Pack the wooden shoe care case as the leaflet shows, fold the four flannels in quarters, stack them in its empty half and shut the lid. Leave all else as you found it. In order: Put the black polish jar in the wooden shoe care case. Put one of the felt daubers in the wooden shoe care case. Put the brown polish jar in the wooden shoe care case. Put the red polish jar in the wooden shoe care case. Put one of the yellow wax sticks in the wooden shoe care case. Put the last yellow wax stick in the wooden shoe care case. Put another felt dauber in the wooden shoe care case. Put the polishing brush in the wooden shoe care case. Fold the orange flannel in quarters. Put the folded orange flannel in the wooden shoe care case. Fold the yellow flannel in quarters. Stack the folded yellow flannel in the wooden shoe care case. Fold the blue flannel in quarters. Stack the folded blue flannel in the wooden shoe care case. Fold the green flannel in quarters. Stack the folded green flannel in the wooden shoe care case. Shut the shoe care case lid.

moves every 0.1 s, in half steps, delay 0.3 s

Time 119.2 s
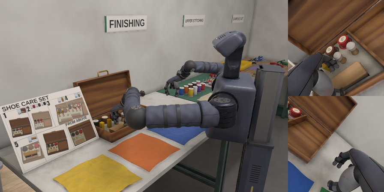C518 R548625642501600500419501558045t515517624i523577626m506577625r490540566l479539559e638589669 L471646579501600500577500437055t514491624i524420625m506421625r490459558l478459552e497597482

R439510432 L496468444502504500500t501495500l501501503
R443510430 L495488424504506497500r500500502
R447512427 L494496420506506497500r500500502
R454512424500502500500 L494500422506504497500r500500502l500500501
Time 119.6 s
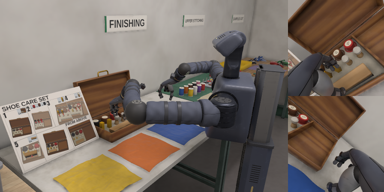C518 R537627631500600500419500559050t515514624i523579626m506579625r490540566l479539559e618586673 L471635575500600500577500436052t515488625i524420626m506421625r490459563l479462557e497590479

R462514423e388488468 L494502422504504497500r500500502
R472518419498498502500 L494500422504506497500
R479518416499496504500 L498502421504506497500
R487518413499498504500 L504504422504506497500
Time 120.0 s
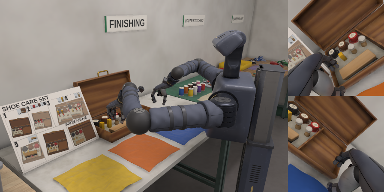C518 R526630615500600500420500560050t515514624i523579626m506579625r490540566l479539559e592583670 L470634558501600504574502433050t515486624i524420626m506421625r490459565l479461559e500591462

R493520414496498503500 L511508424504504497500e539502425
R497520413496496503500e419500443 L520512428504504497500e542498427
R501520413497496505500e421484433 L530518433
R503520413e424464426 L541522437
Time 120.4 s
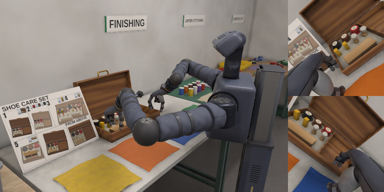C518 R522634597498600499419499558050t515514624i523579626m506579625r490540566l479539559e571583661 L470635541503600507572503430050t515486624i524420626m506421625r490459566l479462559e506593445

R501520413496498503500e431460417 L548524442
R501522415496498503500e437468415 L551526448
R501522415498496502500e441488414 L551526452
R500532421498496502500e447514419 L550534454
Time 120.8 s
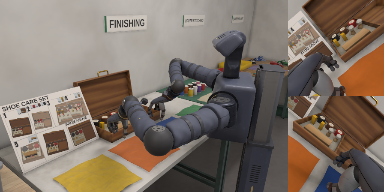C518 R522639578495600497418498557050t515514624i523579626m506579625r490540566l479539559e554579647 L477639527504600508571503429050t515486624i524420626m506421625r490459566l479462559e516593431

R501546429498498502500e455532428 L544544459
R500556449 L530552473
R501560467 L516556487
R500554484498500500500 L504548497
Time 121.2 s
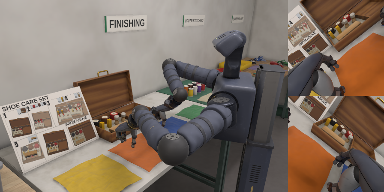C518 R522645560494600495416497555050t515514624i523579626m506579625r490540566l479539559e541577628 L488646517504600508571503429050t515486624i524420626m506421625r490459566l479462559e526594420

R501540492 L500536502
R501522496 L500520502
R502508498 L500508500
hold
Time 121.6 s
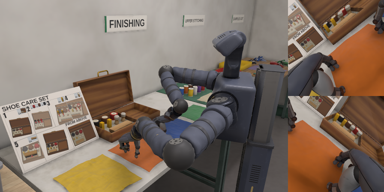C518 R522656554493600495417497555050t515514624i523579626m506579625r490540566l479539559e536585618 L491656514504600508571503429050t515486624i524420626m506421625r490459566l479462559e530596417

hold
hold
R500504500 L500502500
R500508500 L500508500
hold
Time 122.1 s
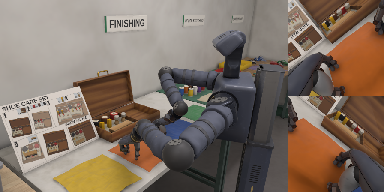C518 R522658554493600495416497555050t515514624i523579626m506579625r490540566l479539559e536587618 L491658514504600508571503429050t515486624i524420626m506421625r490459566l479462559e530597417

R500504500 L500504502
L502502502
R500502500 L502502500
R500502500 L500502500
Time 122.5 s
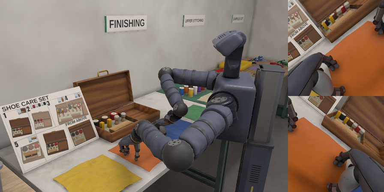C518 R522659554493600495416497555050t515514624i523579626m506579625r490540566l479539559e535588617 L491659514504600508571503429050t515486624i524420626m506421625r490459566l479462559e530598417

R500502500 L500502500
R500502500 L500502500
R500502500 L500502500
R500502500 L500504500
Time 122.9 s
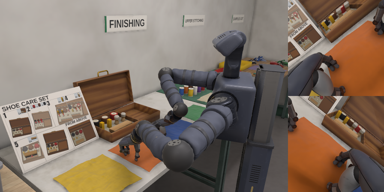C518 R522660554493600495416497555050t515514624i523579626m506579625r490540566l479539559e535588617 L491660514504600508571503429050t515486624i524420626m506421625r490459566l479462559e530598418

hold
Lt500500501
hold
hold
R500504500 L500506500
R498506500 Lt500501500
L500508500
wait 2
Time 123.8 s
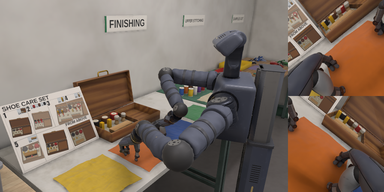C518 R522660553493600494416497555049t515514624i523579626m506579625r490540566l479539559e535588617 L491660515504600508571503429050t515486625i524420626m506421625r490459566l479462559e529598418

R500506500t501500500
hold
Rm501501500
hold
Rt501499501m501501501
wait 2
Rm500501500
Lt501501500
Rt501501500i500498500m499498500 Lt501499500i500502500m500501501
Rt500505500i500495500m499495500 Lt500495500i500506500m500504501
Ri500494500 Lm500505500
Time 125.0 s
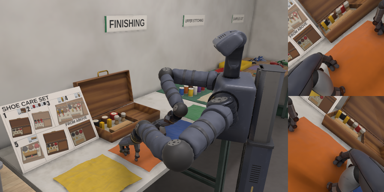C518 R522660553493600494416498555050t515515625i523579626m507580625r490540566l479539559e535588618 L491660515504600508571503429050t515486625i524420626m506421625r490459566l479462559e529598418

Ri500494500m500495500 Li500507500m500506500
Rt500505500i500494500m500495500 Lt500495500i500507500m500506500
Rt500505500i500494500m500495500 Li500507500m500505500
Rt500506500i500494500m500495500 Lt500495500i500507500m500506500
Rt500506500i500494500m500495500 Lt500495500i500507500m500506500
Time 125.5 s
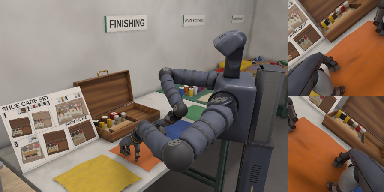C518 R522660553493600494416498555042t515516625i523573626m506575625r490540566l479539559e535588617 L491660514504600508571502429043t515484625i524427626m506426625r490459566l479462559e529598418

Rt500506500i500494500m500495500 Lt501494500i500507500m500506500
Rt500507500i500493500m500495500 Lt501494500i500507500m500506500
Rt500507500i500493500m500495500 Lt500494500i500507500m500506500
Rt500507499i500493499m500495500 Lt500494500i500507500m500506500
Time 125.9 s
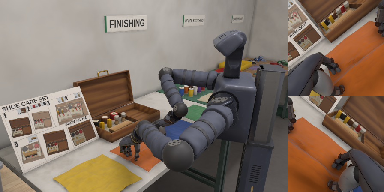C518 R522660553493600494416498555032t515520625i523565626m506569625r490540566l479539559e535588617 L491660515504600508571502429032t514482625i524436626m506433626r490459566l479462559e529598418

Rt500508499i500493499m500495500 Lt500493499i499507499m500506499
Ri500494500m500495500 Lt500493500i499508499m500506500
Rt500505500i500495500m500495500 Lt500494500i500507499m500506500
Rt500504500i500495499m500495500 L500508500t500494500m500505500
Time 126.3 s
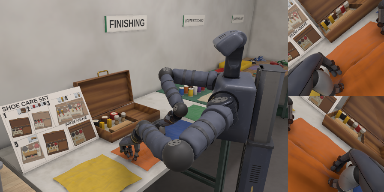C518 R522660553493600494416498555019t515526625i523557626m506563625r490540566l479539559e535588617 L491660515504600508571503429020t515477625i524444626m506440626r490459566l479462559e529598418

Rt499504500i500495499m500496500 Lt500493499m500506499
Rt499505500m500496500 Lt500493500m500506500
Rt499505500m500496500 Lt500494500m500506500
Rt499506499m500496500 Lt500496499i499500500m500501499
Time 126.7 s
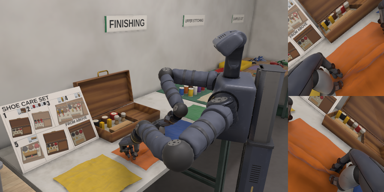C518 R522660553493600494416497555006t516532624i524550625m506556625r490540566l479539559e535588617 L491660515504600508570503429006t515471625i524453625m506446626r490459566l479462559e529598418

R498508502t500507499m500496500 Lt501481493i497507497m499508495r500500498l500499499
Rt500502499m500495500 L500508498t503467486i495513494m498515491r500500497l501499498
Rt501511497i498495498m500497498 Lt505461480i494517491m497518489l501500497
Rt502526490i496488495m499491494r500500497l500500498 Lr500500497l501500497
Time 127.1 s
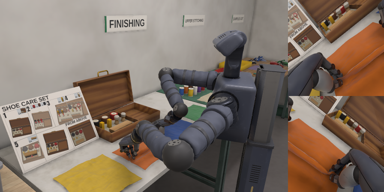C518 R522660553493600494416497555000t515535625i524549625m506552625r490540566l479539559e535588617 L491660515503600508570503429000t515467625i524453625m507451626r490459566l479462559e529598418

R500506500t504538481i494483491m498485490l501500497 L498508498t505462481r500500497
Rt505539480i493481491r500500497 Lr500500497l500500498
Rt505539480m497483490r500500497l501501498 Lr500500497l500500498
R498508502r500500497l500500498 L498508498l500500498
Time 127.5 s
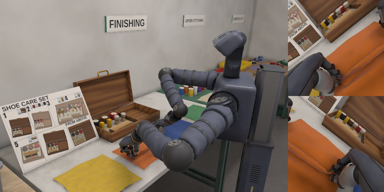C518 R522660553493600494416497555000t515535625i525549625m507550625r490540565l479539559e535588617 L491660515504600508571503429000t515465624i523454624m506453624r490459563l479461556e529598418

Rr500500497l500500498 Lr500499497l500499498
Ri494481490r500500497l500500498
R500508502l500501498 Ll500499499
Rr500501498l500501498 Lr499499499l500499499
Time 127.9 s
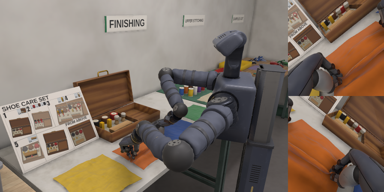C518 R521660553493600494416497555000t515537625i523549625m507549625r490540561l479540556e535588617 L491660515504600508571503429000t515465624i523453625m506453624r490460559l479461554e529598418

Rr500501498l500501498 L498510498r499499499
Rl500501498 Ll500499499
Rr499501499 L498508498r500499499
hold
Rr500501499
Rr500502499
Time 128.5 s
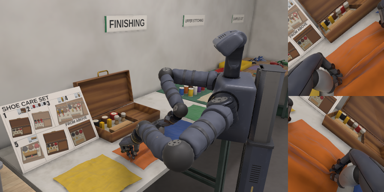C518 R522660553493600494416497555000t515537625i524549625m507550625r490541557l478541551e535588617 L491660515504600508571503429000t515465624i523453625m506453624r490458557l478459551e529598418

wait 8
R500502502 L498504498
R500496502 L498498498
R498488502 L498490498
R500478502 L500482500
R502476502 L500476500
R500476500 L500476500
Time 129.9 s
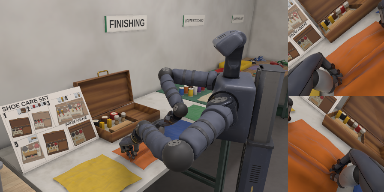C518 R522660553493600495416497555000t515537625i524549625m507550625r490543556l478542551e535588617 L491660515504600508571503429000t515465624i523453625m507453625r490457556l478458551e530598418

R500478500 L498480500
R500482500 L500482500
R500488500 L500486500
R500490500 L500490500
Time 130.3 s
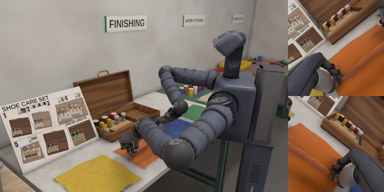C518 R522655553493600495416497555000t515537625i524549625m507550625r490543556l478542551e536585618 L491656515504600508571503429000t515464624i523453625m507453625r490457556l478458551e530597417

hold
L500498500
hold
hold
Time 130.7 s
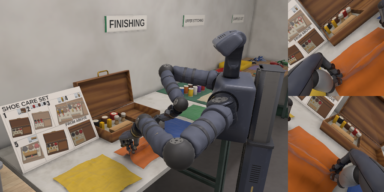C518 R522652553493600495416497555000t515537625i524549625m507550625r490543556l478542551e536583618 L491653515504600508571503429000t515464624i523453625m507453625r490457556l478458551e530596417

R502492502498500498500 L500492500498500498500
R502484502497498496500 L500482500495500497500
R502472500495498495500 L502472498495500495500
R504466499493500493500 L502466498495500493500
R506462499493500491500 L502462498493500491500
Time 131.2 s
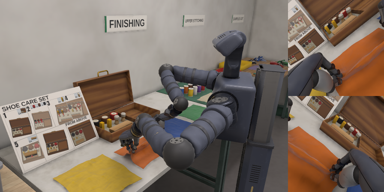C518 R522652553494600494416498555000t515537625i524549625m507550625r490543556l478542551e536583619 L491652515504600507571502429000t515464624i523453625m507453625r490457556l478458551e530596417

R506462499493500491500 L504462497493500491500
R508462497493500491500 L503462495493500491500
R509464495495500493500 L505462493493500493500
R509464495495500493500i493480490 L507464493493500493500
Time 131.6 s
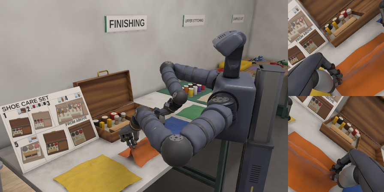C518 R522645553498599490416504554000t515537625i524549625m507550625r490543556l478542551e538579622 L491645514509600503571496429000t515464624i523453625m507453625r490457556l478458551e528594418

R509464493495500493500 L509464493495500493500
R511464492495498493500 L511464492495500493500
R511466492495498493500e509472503 L511464490495500493500
R509468495495500495500t505539479e511466504 L509466493495500495500
